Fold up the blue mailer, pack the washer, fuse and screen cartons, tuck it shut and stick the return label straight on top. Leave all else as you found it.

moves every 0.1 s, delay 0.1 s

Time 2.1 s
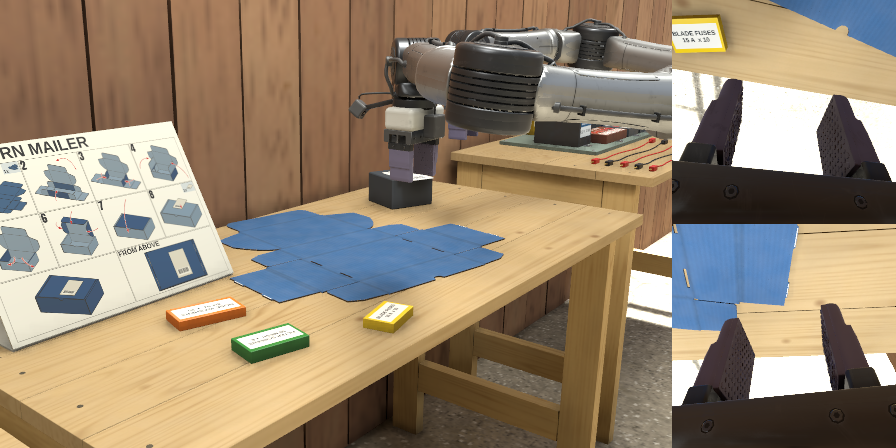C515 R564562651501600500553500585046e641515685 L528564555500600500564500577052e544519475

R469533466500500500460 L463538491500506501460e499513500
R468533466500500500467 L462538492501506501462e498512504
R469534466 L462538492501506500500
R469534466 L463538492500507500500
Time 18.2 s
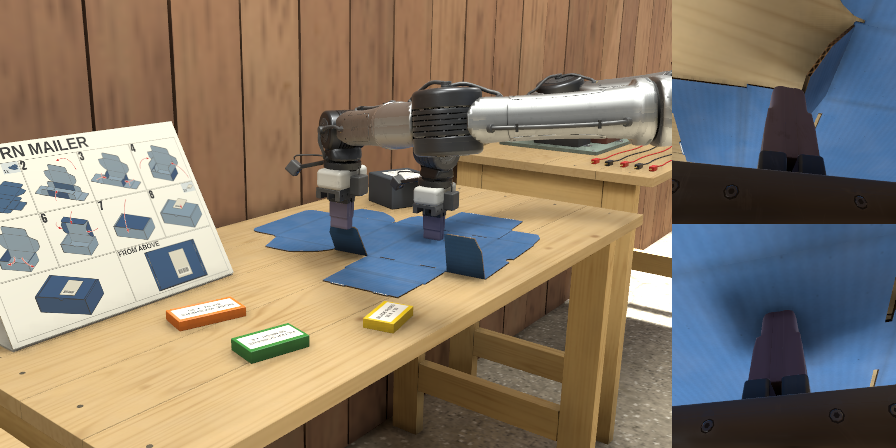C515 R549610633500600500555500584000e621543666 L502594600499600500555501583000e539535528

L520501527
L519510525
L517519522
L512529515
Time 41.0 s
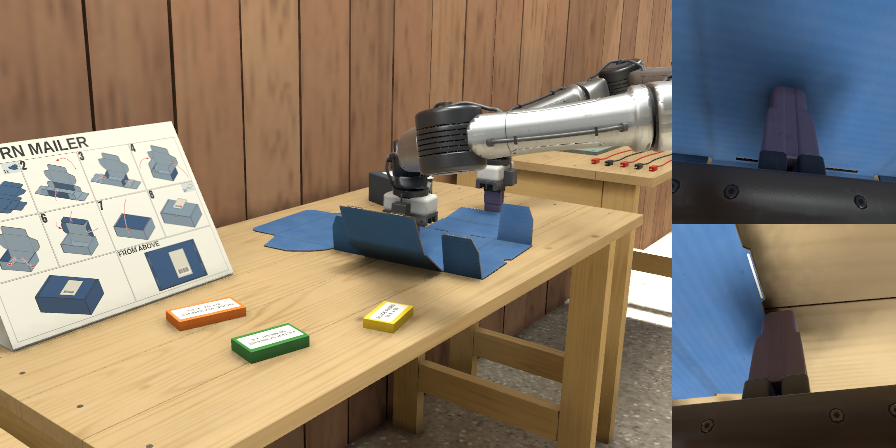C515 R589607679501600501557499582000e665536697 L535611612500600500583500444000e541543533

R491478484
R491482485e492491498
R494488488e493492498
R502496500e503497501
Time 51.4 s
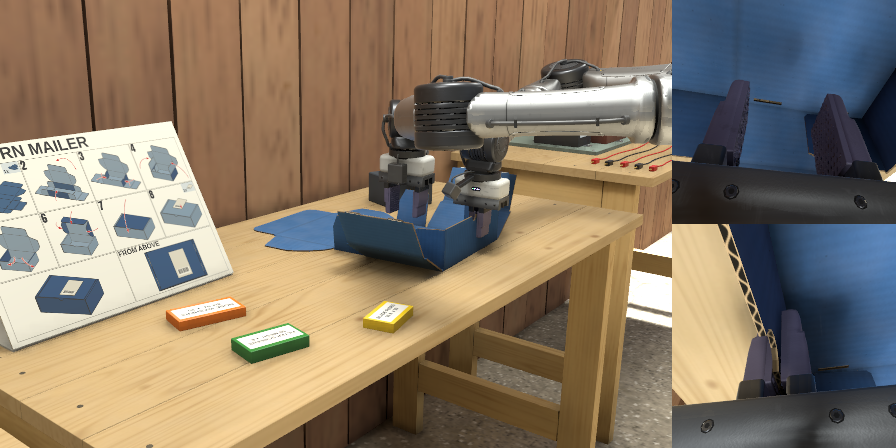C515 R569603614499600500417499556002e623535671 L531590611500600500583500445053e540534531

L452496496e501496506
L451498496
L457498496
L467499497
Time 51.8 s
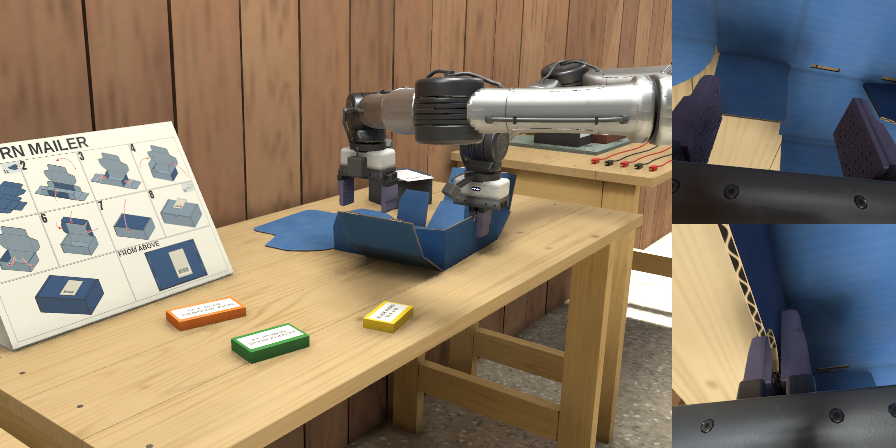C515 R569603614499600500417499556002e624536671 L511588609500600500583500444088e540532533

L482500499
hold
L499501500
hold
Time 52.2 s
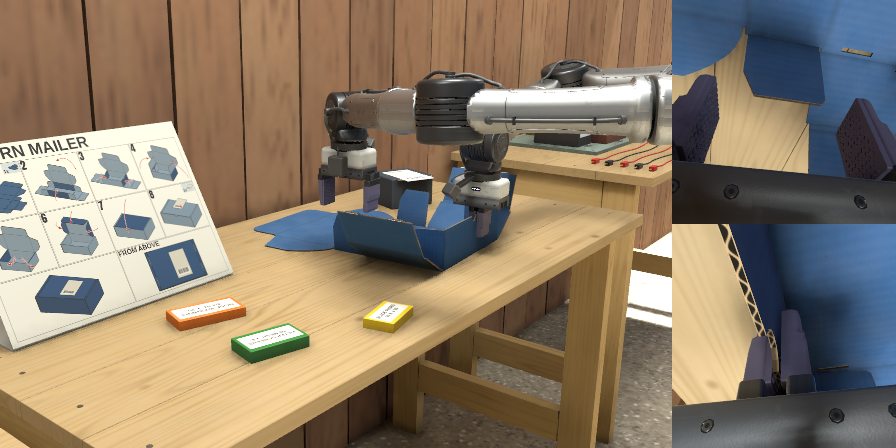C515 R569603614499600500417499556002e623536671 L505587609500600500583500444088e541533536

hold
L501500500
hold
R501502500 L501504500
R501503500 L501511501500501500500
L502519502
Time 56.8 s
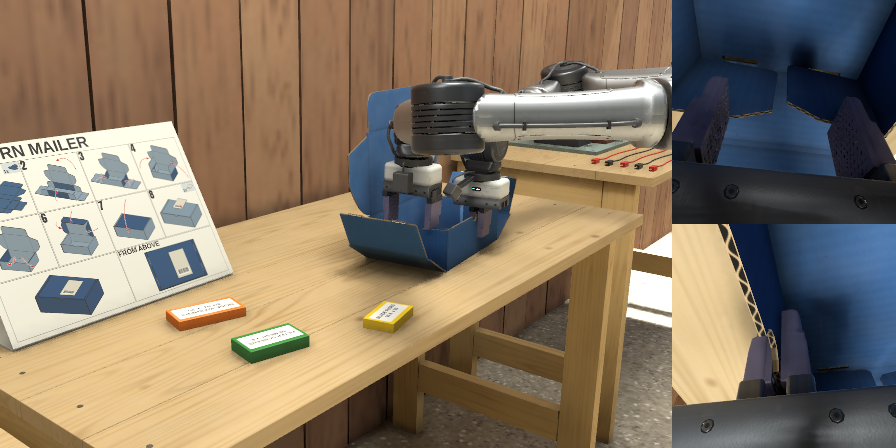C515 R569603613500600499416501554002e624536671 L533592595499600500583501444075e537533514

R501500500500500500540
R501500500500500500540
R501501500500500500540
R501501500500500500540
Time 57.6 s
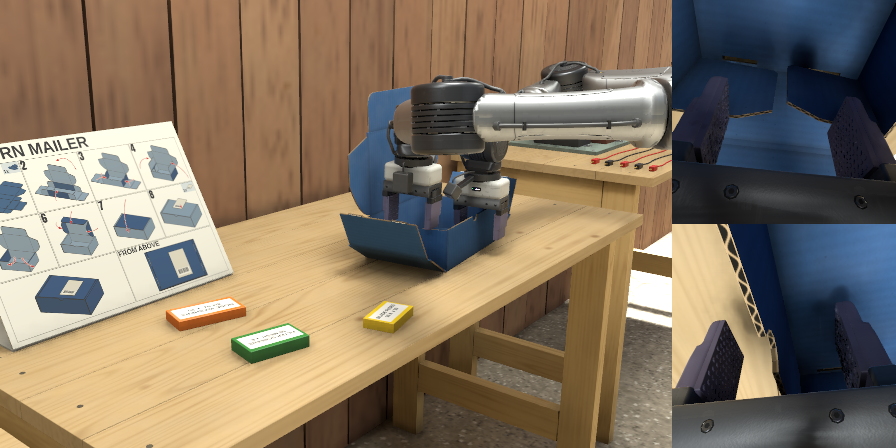C515 R569603613500600499416501554073e624536671 L533592595499600500583501444075e537533514

hold
R501496500500503500500
R500489501
R500476501
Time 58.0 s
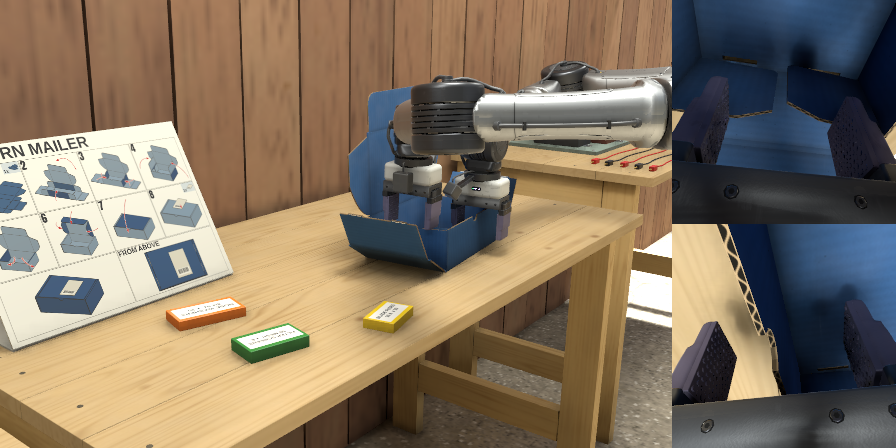C515 R569602613500600499417501555080e624536671 L533592595499600500583501444075e537533514

R501464501
R502460505500503500500
R504464511500507500500
R508475522500513500500e516482514
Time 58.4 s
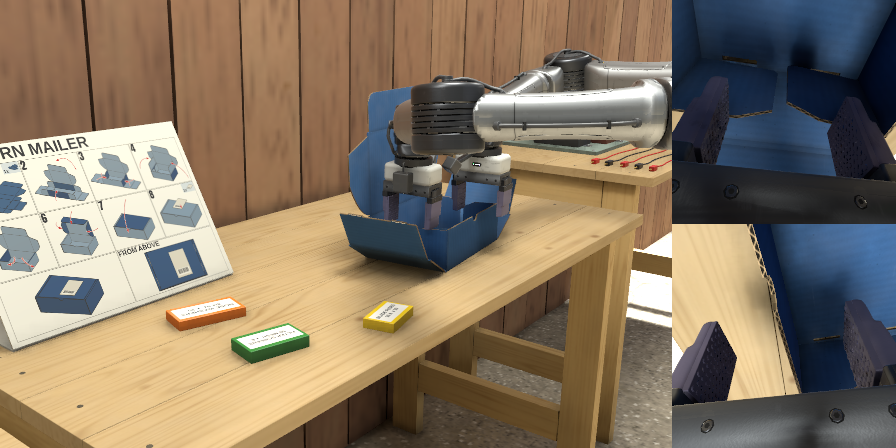C515 R569591614500600499418500557080e625529673 L533592595499600500583501444075e537533514

R512486533500519499500
R514492539500523499500
R514493542500525500500
R514494542500525500500
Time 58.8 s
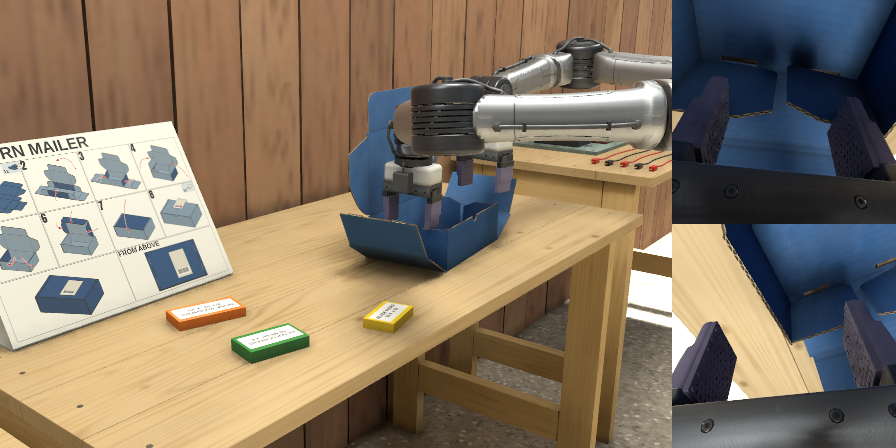C515 R573581627500600499435501576080e633524681 L533592595499600500583501444075e537533514

R514495542500525500500
R514495542500525499500e528494516
R514495542501525499500
R515496541501526500500
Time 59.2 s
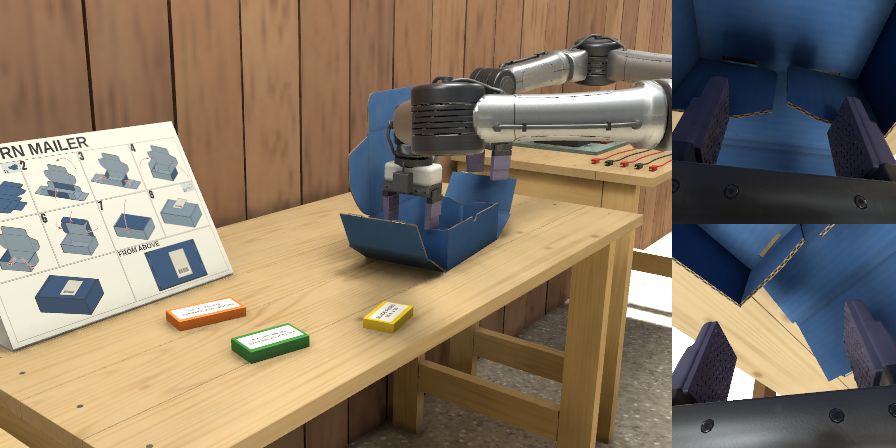C515 R578579644500600499467501595080e646522689 L533592595499600500583501444075e537533514

R516498540500525500500
R517500539500525500500
R518502538500525500500
R518502537500525500500e528498509
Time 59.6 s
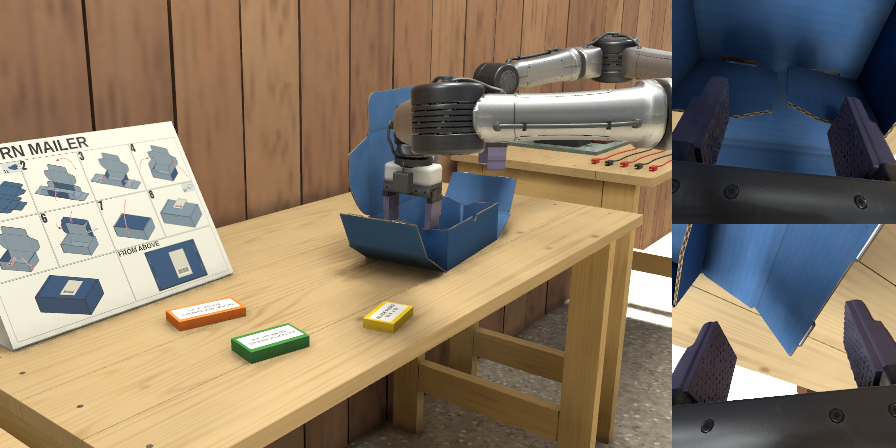C515 R583577662500600500504500600080e658522695 L533592595499600500583501444075e537533514

R518502537500525500500
R518503537500524499500
R518507535500523499500
R514515526500518500500
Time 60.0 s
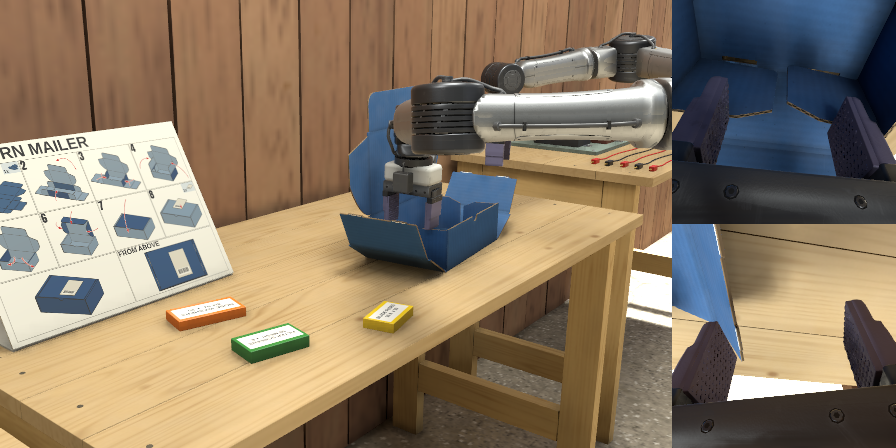C515 R590578678500600499540501592080e669522699 L533592595499600500583501444075e537533514

R509524516501511500500
R504533507501505500500
R501538502e497514500
R496527493500500500500e490509498
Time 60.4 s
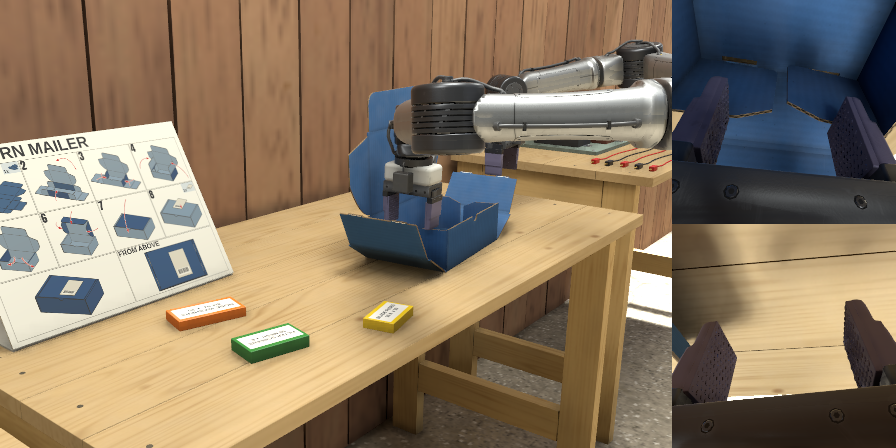C515 R594588686500600500557500582080e673527700 L534592595499600500583501444075e537533514

R490509485e485503497
R486495480e483498496
R486488480e484494496
R486483480
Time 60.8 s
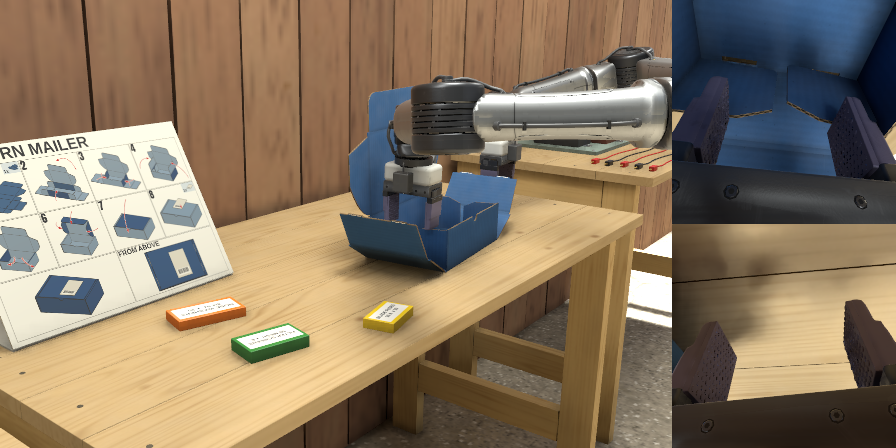C515 R590594681500600500557500582080e668529699 L534592595499600500583501444074e537533514

R485481478
R483481476
R483482476
R483485475
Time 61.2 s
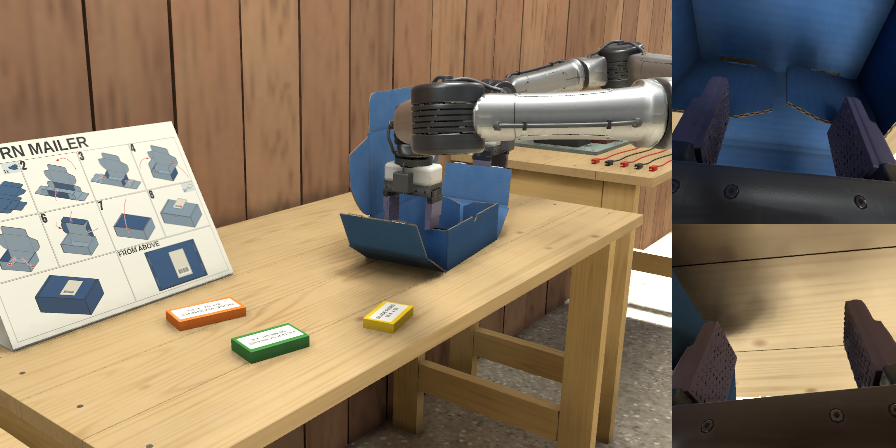C515 R584586671500600500557500582080e661526696 L534592595499600500583501444074e537533514

R482487475
R482490475e476492489
R483492475e478492489
R483495475
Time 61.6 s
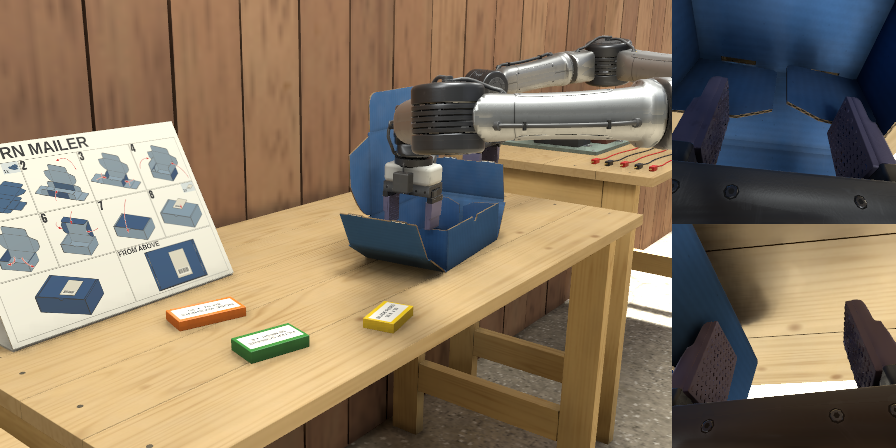C515 R576580660500600500557500582080e651523692 L534592595499600500583501444074e537533514

R483498476
R484504477
R485510478
R487516482
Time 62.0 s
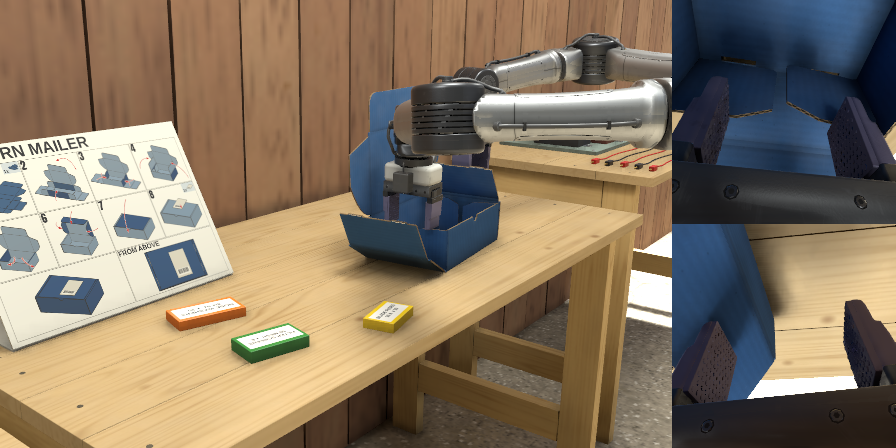C515 R569580650500600500557500582080e642523687 L534592595499600500583501444074e537533514

R490520485
R493523489
R496525493e491511494
R499526497e495510497
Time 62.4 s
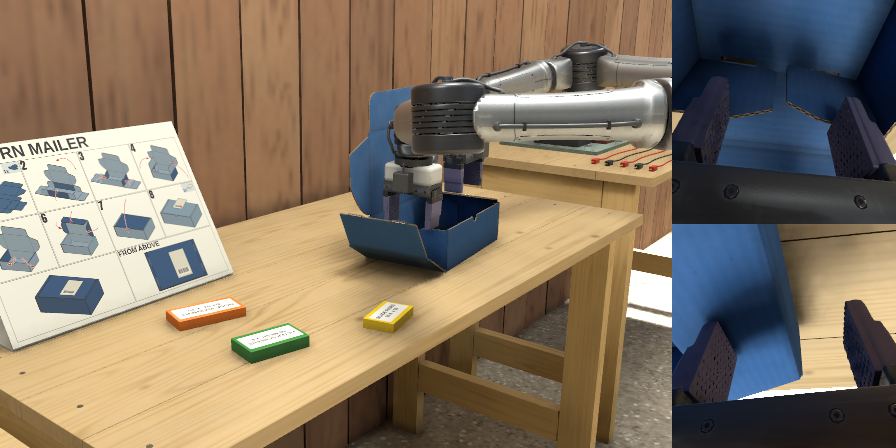C515 R565587643500600500557500582080e636527682 L534592595499600500583501444074e537533514

R501527500 L501507500
R503528503
R504525504500500500460
R503519503500500500460
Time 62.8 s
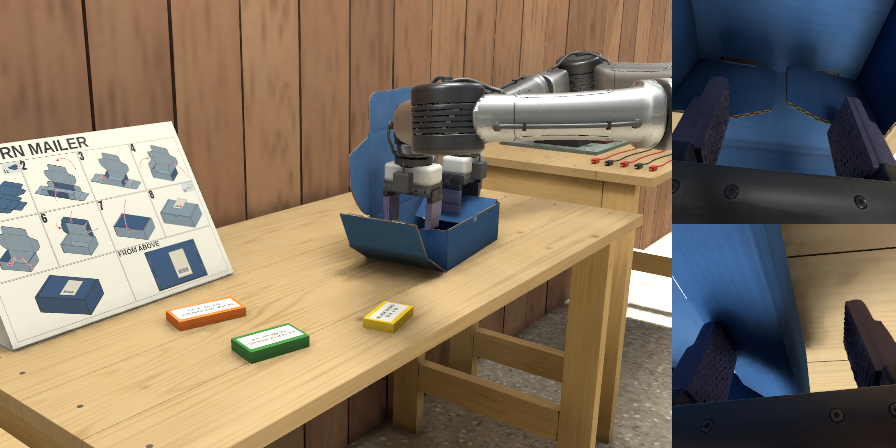C515 R564598643499600500557500582080e634532681 L534592595499600500583501444074e537533514

R502512500500500499460
R501507499
hold
R501501501500500500460
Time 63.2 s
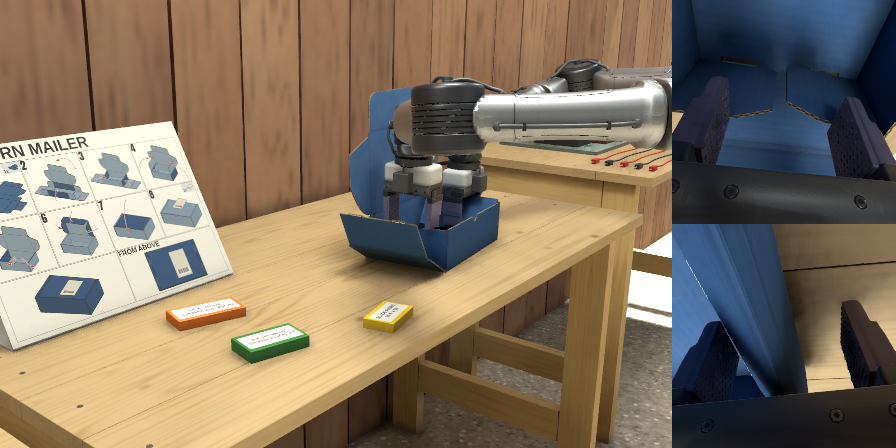C515 R565604643500600499557501583072e634536681 L534592595499600500583501444074e537533514

R501500502500500500460
R502500502501500500460
R503500503501500500460
R503501504500501500463
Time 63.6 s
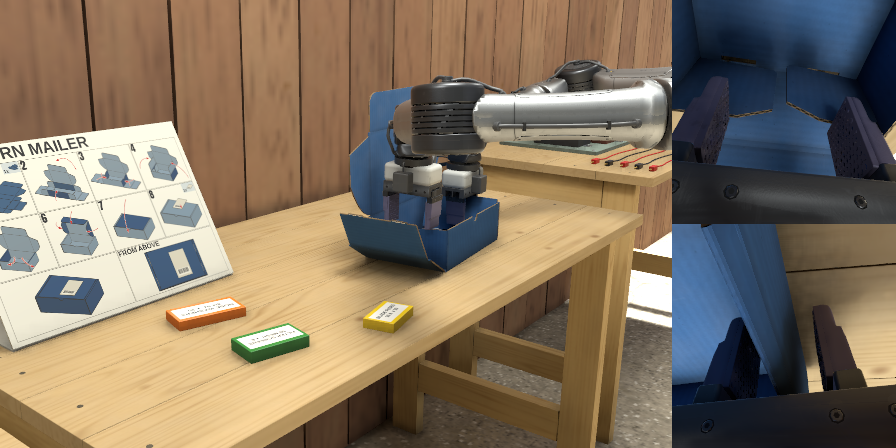C515 R565604643500600499556501583037e634536681 L533592595499600500582501443074e537533514

hold
hold
R500500500501501500500
hold
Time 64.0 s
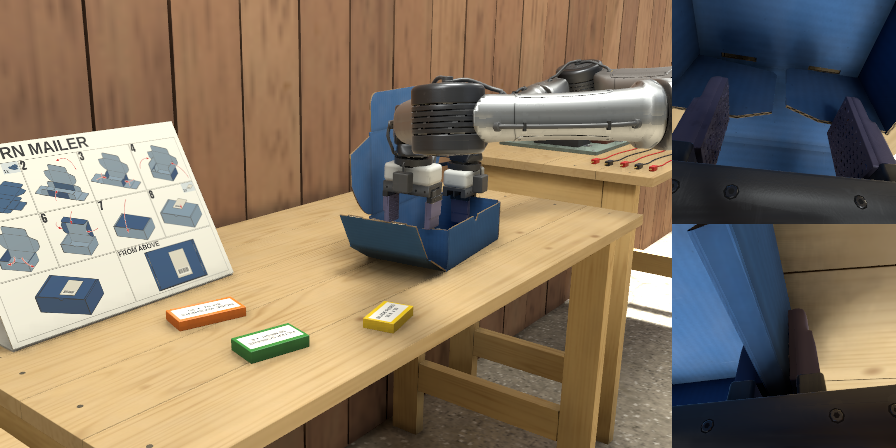C515 R566604644500600499555501583009e635536682 L534592595499600500582501443074e537533514

hold
R499500498
hold
hold
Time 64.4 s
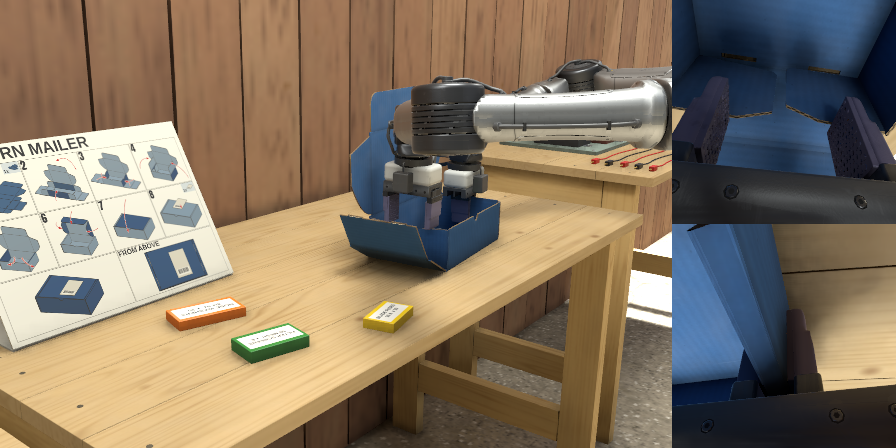C515 R566604644501600500555500584008e635536682 L534592595499600500582501443074e537533514

hold
hold
hold
R499504499500502501509
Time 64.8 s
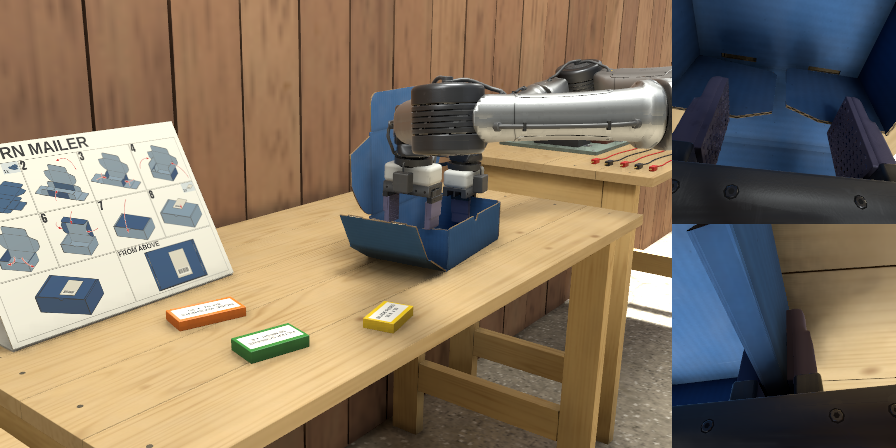C515 R566604644501600500555500584008e635536682 L534592595499600500582501443074e537533514

R500508499
R500512500
R500516500
R501518499500502501509
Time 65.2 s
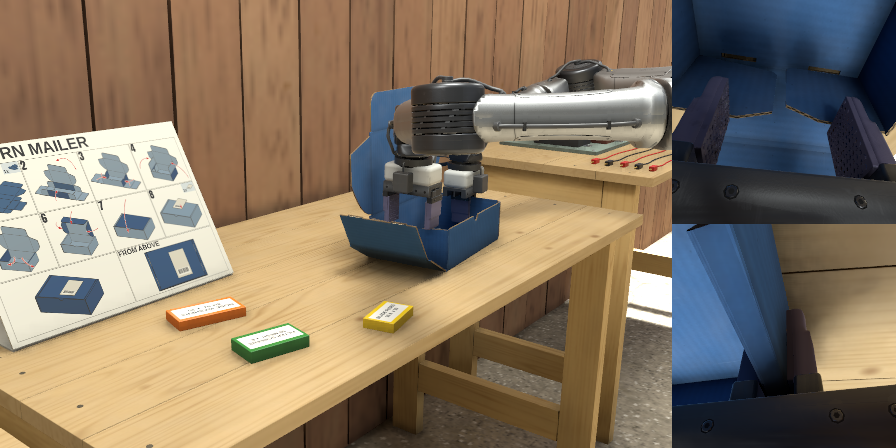C515 R566604644501600500555500584008e635536682 L534592595499600500582501443074e537533514

R501516499
R501517499
R501517499
R502518499
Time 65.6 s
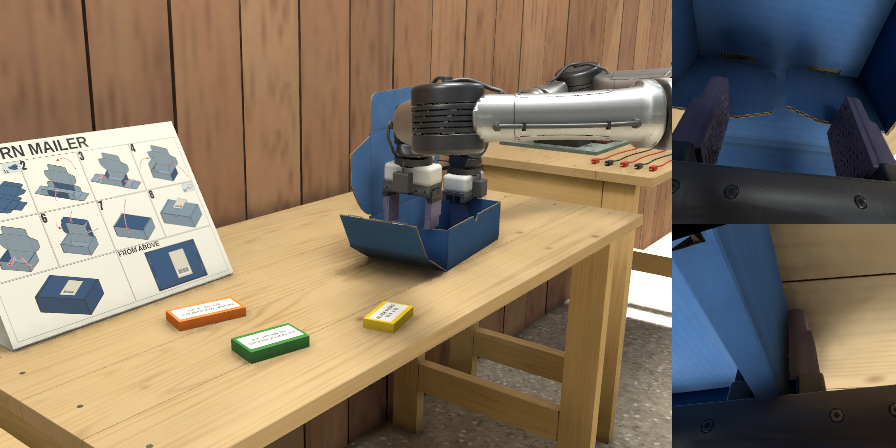C515 R565607645500600500556500583010e635538681 L534592595499600500582501443074e537533514

R502519499
hold
R502519498500501500510
R502519499500501500504
R502520499
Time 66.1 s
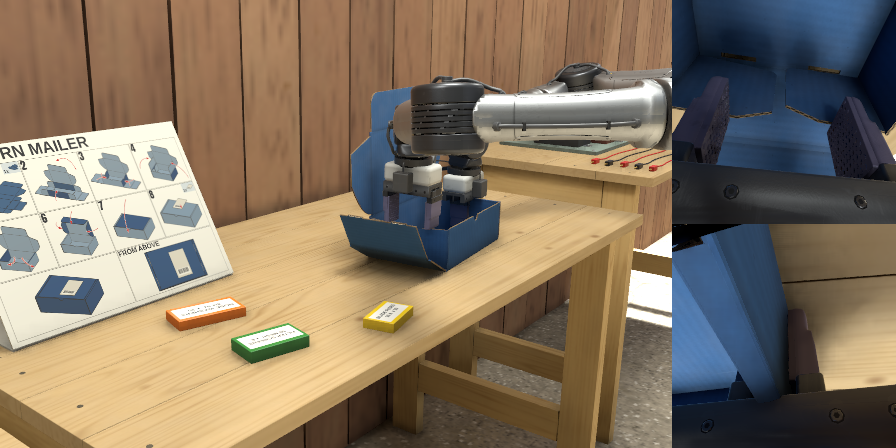C515 R565607645500600500556500583010e635538681 L534592595499600500582501443074e537533514

hold
R502521499
hold
R502520499
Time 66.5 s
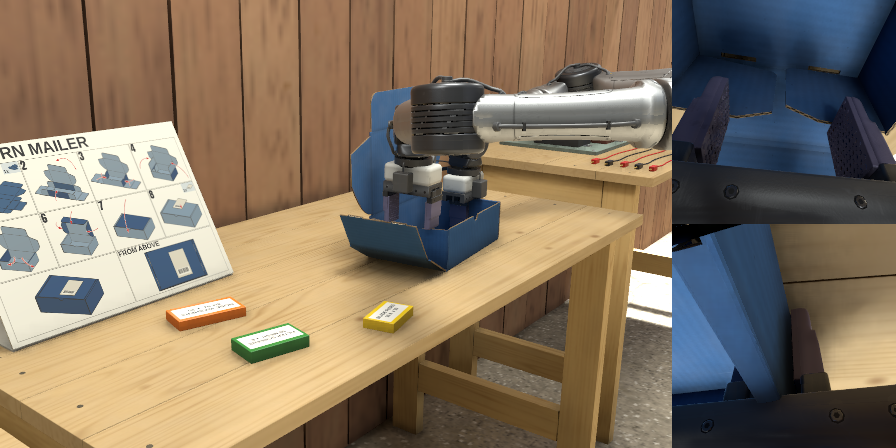C515 R565607644500600500556501583014e635538682 L534592595499600500582501443074e537533514

R503514499e498503498
R503508499
R503507499
hold
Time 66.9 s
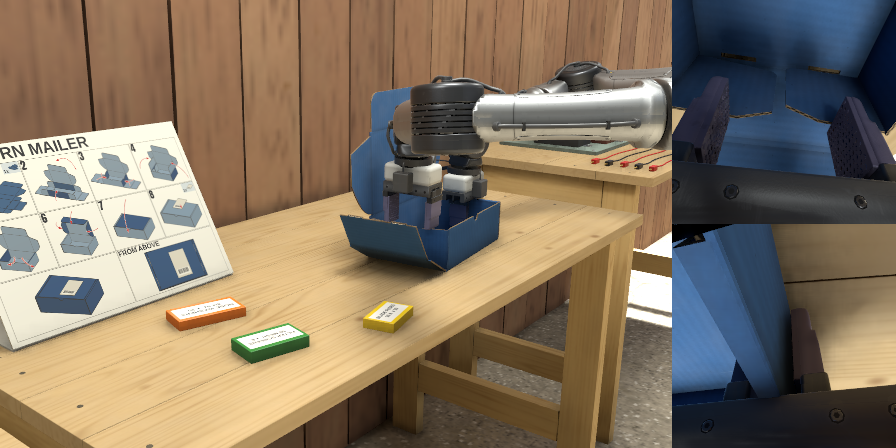C515 R565607644499600500556501583014e635537682 L534592595499600500582501443074e537533514

R502507499
hold
L501506499499500499506
L501499499
L501490498
L500478496500497499500
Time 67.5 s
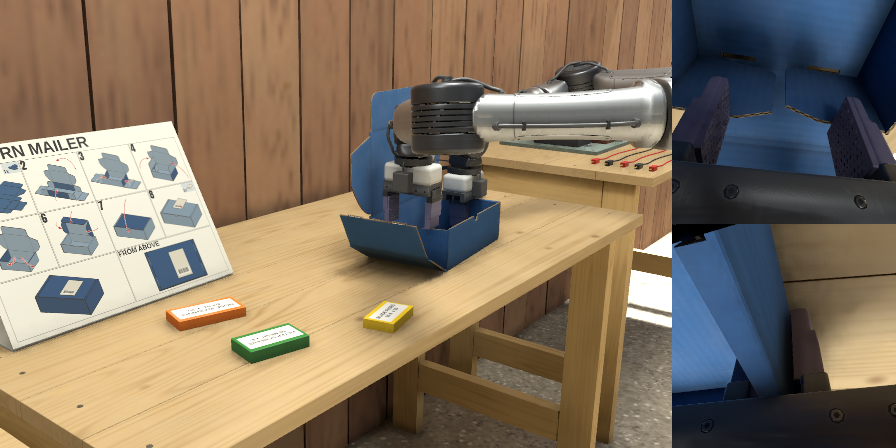C515 R565606644499600500556501583014e635537682 L534592595499600500582500443074e537533514

L498472493500492500500
L495478488500485500500
L494488483500479500500
L492493481500476500500e500493480
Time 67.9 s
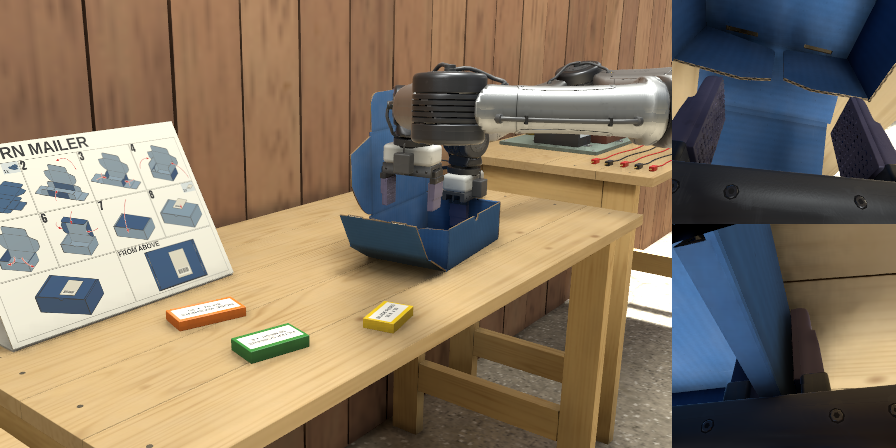C515 R565606644499600500556501583014e635537682 L533582592500600500588500453080e537529511

L492494480500475500500
L492495480500475499500
L492495480500475499500
L490496479500475500500
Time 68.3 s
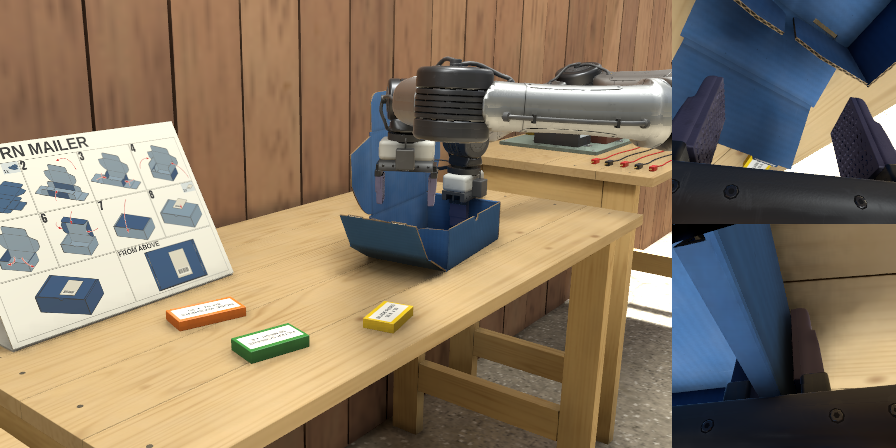C515 R565606645499600500556501583014e635538682 L529579584500600500599500488080e537526503

L488496478500475500500
L485497476500475500500
L481499475500475500500e502497480
L477500474499475500500
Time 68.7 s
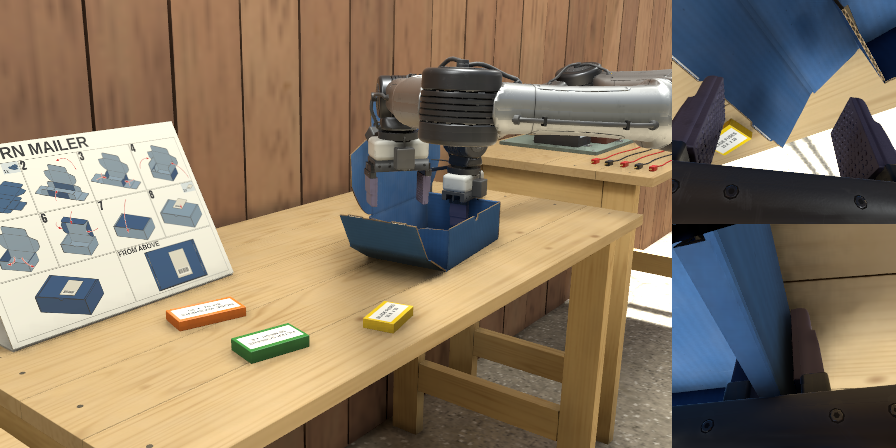C515 R565606644499600500556501583014e635538682 L524578575500600500597500525080e538526494

L474502473500475500500
L472504472500475500500
L472502472500476500500
L472504472500476500500
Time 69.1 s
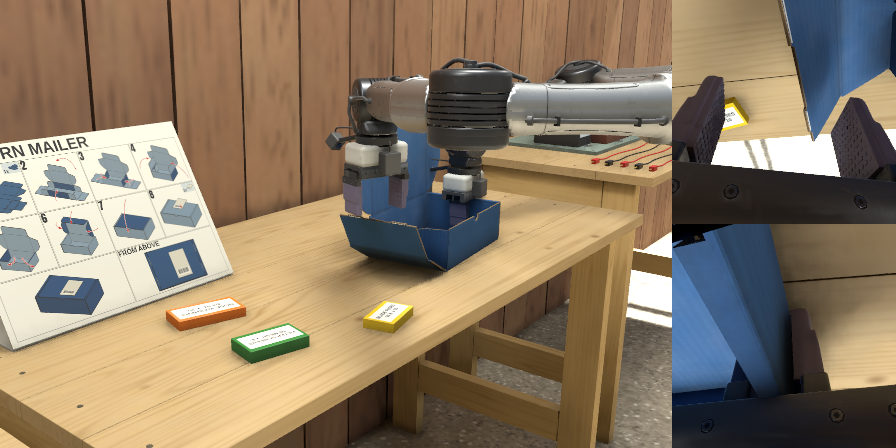C515 R565606645499600500556501583014e635536681 L515578565500600500584500554080e540526486

L473508473500478500500
L481517481500484500500
L489526489499491500500e500507498
L496535495499496500500e500509501
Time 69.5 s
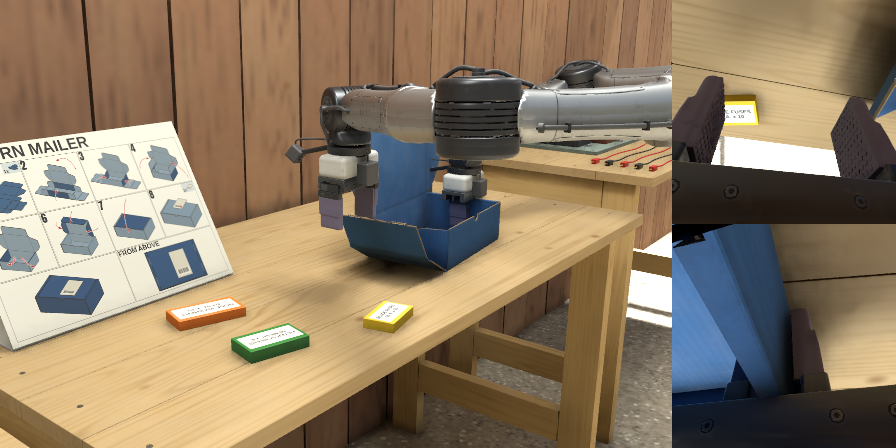C515 R565606644499600500556501583014e635536681 L503581553500600501560499580080e541528481

L500536499
L508524508
L513506516
L515494520
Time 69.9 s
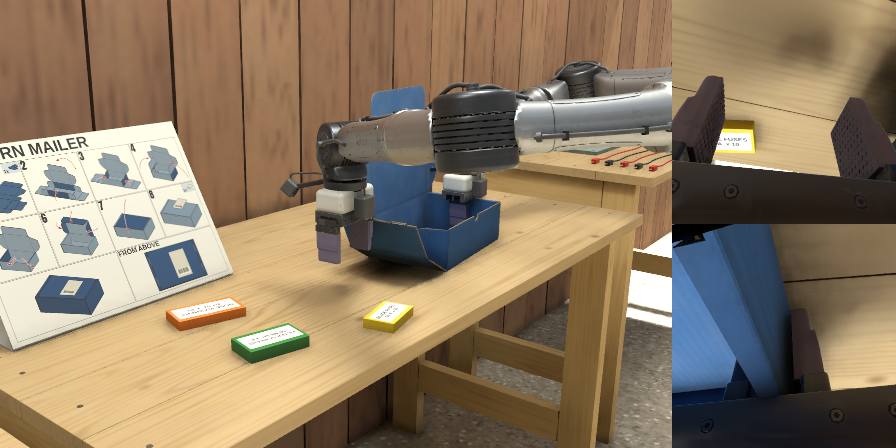C515 R565606644499600500556501583014e635537682 L502594552501600500557500582080e541533482

L515488520
L516483520
L517481521
Re499504499 L518481523e497489515
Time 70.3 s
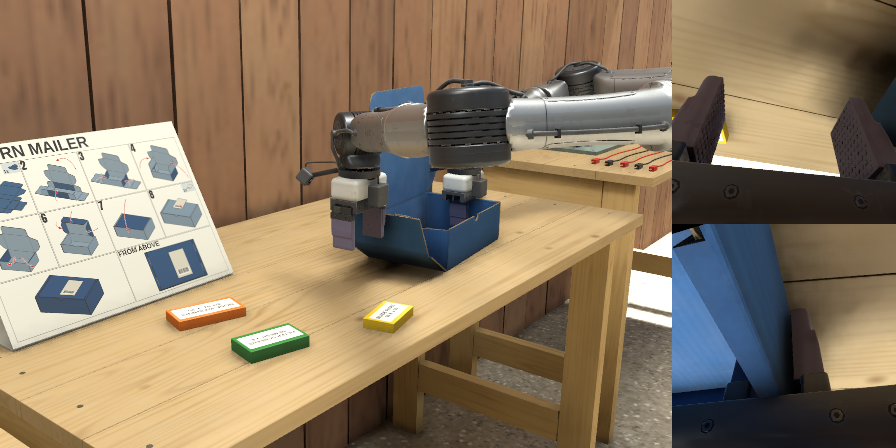C515 R565606644499600500556501583014e635537681 L509590562500600500557500582080e540531487

L518483524
L519485525
L519488525
L519491525
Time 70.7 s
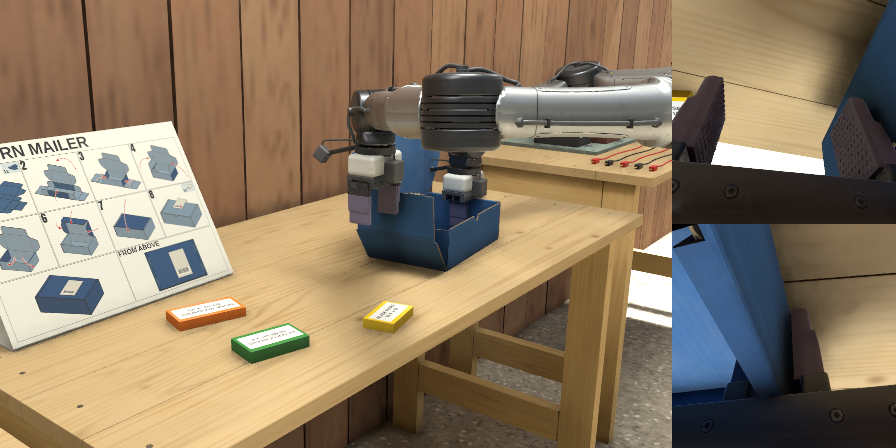C515 R565606644499600500556501583014e635537682 L516582573500600500557500582080e538528494

L519493524
L519495524
L518499523e500495520
L517505522e500498520
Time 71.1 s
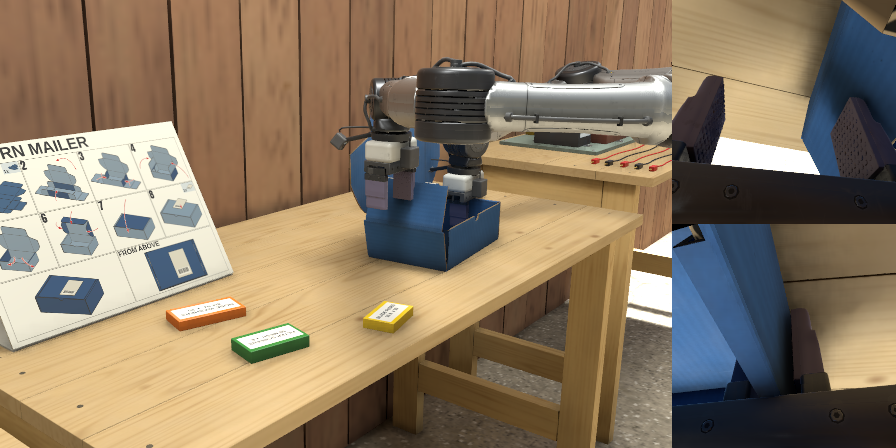C515 R565606644499600500556501583014e635537682 L524579584500600500557500582080e537527503

L516511520
L514517518
L512523514
L508524509
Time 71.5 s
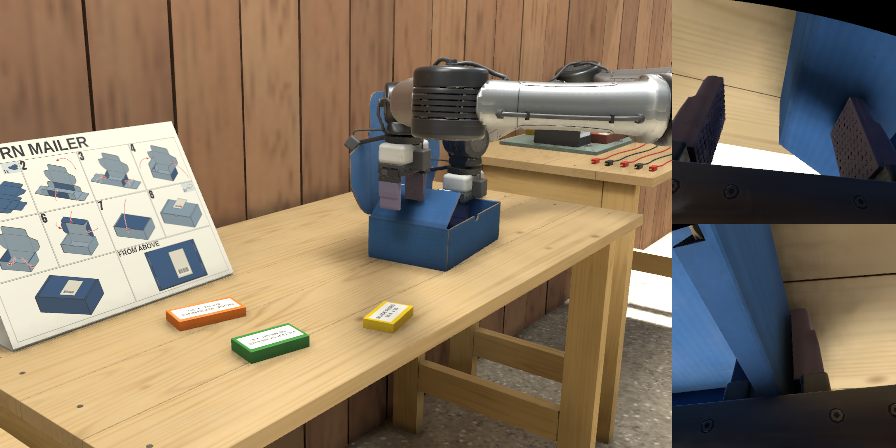C515 R565606644499600500556501583014e635537682 L529582592500600500557500582080e537528512

L505525505
L502527501
L501527499
L499527496
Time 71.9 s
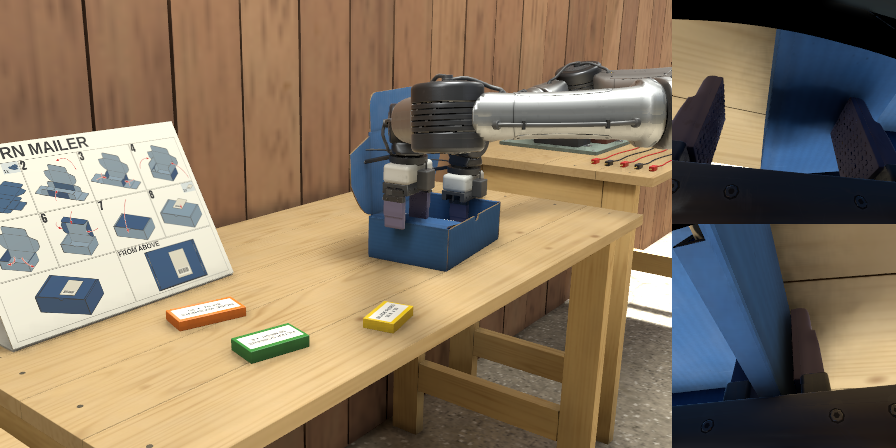C515 R565606644499600500556501583014e635537682 L532593596500600500557500582080e537533515

L498524495500500500460
L499518496500500500460
L501512499500500501460e500502502
hold
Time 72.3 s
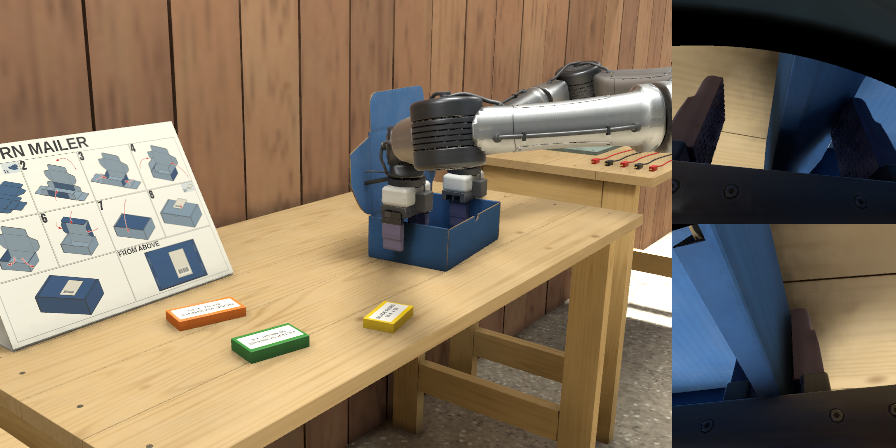C515 R565606645499600500556501583014e635537682 L531602595501600500557499582080e537538515

L500502499500500500460
L500500498500500500460
L499500498499500500460
L499500497499500500460
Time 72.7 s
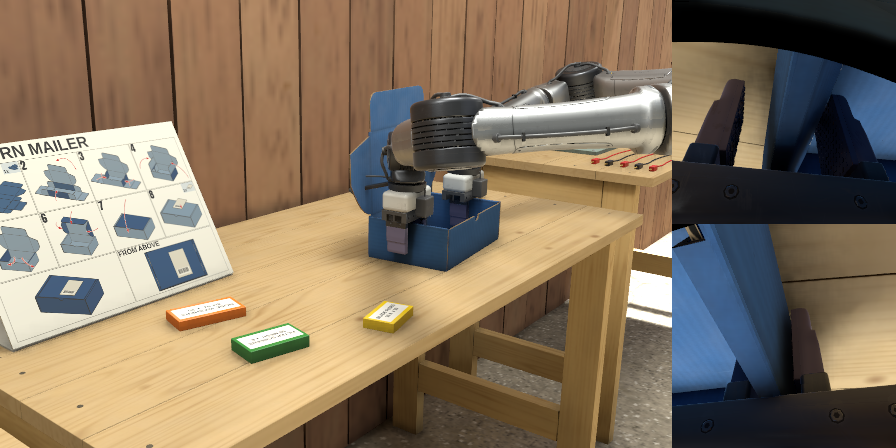C515 R565606645499600500556501583014e635537682 L532604595500600501557499582050e537538515

L498500497500500500460
hold
hold
L499502496
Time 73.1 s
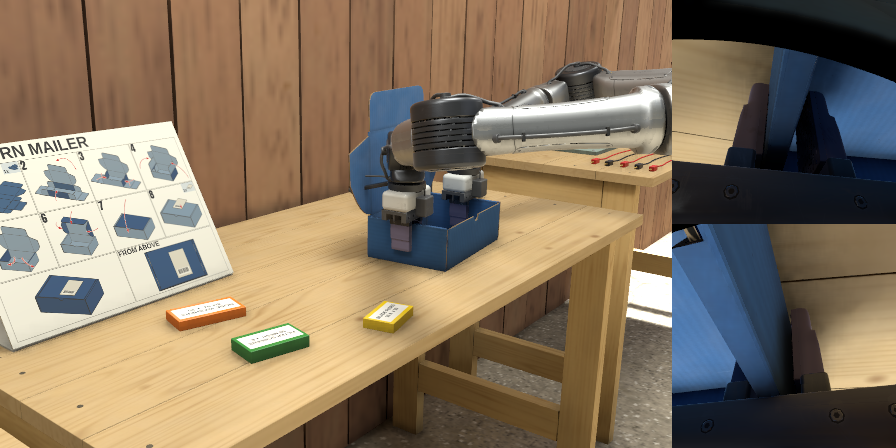C515 R565606644499600500557500582014e635537681 L531604595502600501556498583022e537538515

hold
hold
hold
L502506499500502500497
